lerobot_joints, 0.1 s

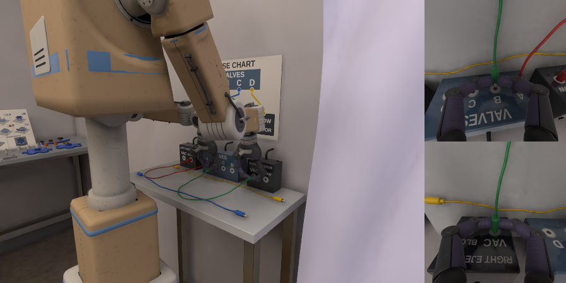R joints 27 -4 -20 67 -36 -83 -40, 445 -125 935, 16 2 -99, -10 100 0, 6, tips 0 -11 129, 0 11 129. L joints 32 -5 -54 67 -26 -86 -6, 418 62 940, 32 18 -93, -14 98 14, 7, tips 0 12 130, 0 -11 131. Torso joints 717. Base. Camera -220 -663 1257, 65 73 -21, 75 -67 0
{"right_j1.pos": 27.4, "right_j2.pos": -3.6, "right_j3.pos": -20.1, "right_j4.pos": 66.5, "right_j5.pos": -36.0, "right_j6.pos": -83.3, "right_j7.pos": -39.6, "right_grip.pos": 5, "right_thumb_x.pos": 0.0, "right_thumb_y.pos": -11.4, "right_thumb_z.pos": 128.5, "right_index_x.pos": 0.0, "right_index_y.pos": 11.3, "right_index_z.pos": 128.9, "left_j1.pos": 32.2, "left_j2.pos": -4.8, "left_j3.pos": -53.8, "left_j4.pos": 66.8, "left_j5.pos": -26.2, "left_j6.pos": -86.3, "left_j7.pos": -5.9, "left_grip.pos": 5, "left_thumb_x.pos": 0.0, "left_thumb_y.pos": 11.9, "left_thumb_z.pos": 130.1, "left_index_x.pos": 0.0, "left_index_y.pos": -11.5, "left_index_z.pos": 131.3, "t1.pos": 717.1, "forward.pos": 0.0, "left.pos": 0.0, "turn_left.pos": 0.0}

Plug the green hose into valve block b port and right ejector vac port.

{"right_j1.pos": 30.1, "right_j2.pos": -3.9, "right_j3.pos": -20.7, "right_j4.pos": 62.4, "right_j5.pos": -34.7, "right_j6.pos": -81.4, "right_j7.pos": -40.3, "right_grip.pos": 0, "right_thumb_x.pos": 0.0, "right_thumb_y.pos": 4.3, "right_thumb_z.pos": 118.1, "right_index_x.pos": 0.0, "right_index_y.pos": -13.1, "right_index_z.pos": 111.4, "left_j1.pos": 31.7, "left_j2.pos": -4.7, "left_j3.pos": -54.0, "left_j4.pos": 67.5, "left_j5.pos": -26.2, "left_j6.pos": -86.8, "left_j7.pos": -5.6, "left_grip.pos": 0, "left_thumb_x.pos": 0.0, "left_thumb_y.pos": 2.9, "left_thumb_z.pos": 123.9, "left_index_x.pos": 0.0, "left_index_y.pos": 4.0, "left_index_z.pos": 121.8, "t1.pos": 717.1, "forward.pos": 0.0, "left.pos": 0.0, "turn_left.pos": 0.0}
